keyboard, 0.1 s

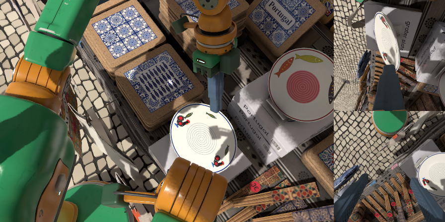R 29 528 48, 0 100 0, 20 0 98, 80. L 112 579 266, 13 90 -41, 66 23 72, 0. Camera 1600, 2 92 40, 100 -2 0

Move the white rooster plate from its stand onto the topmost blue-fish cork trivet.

L> a1 f2 w3 q1 j1
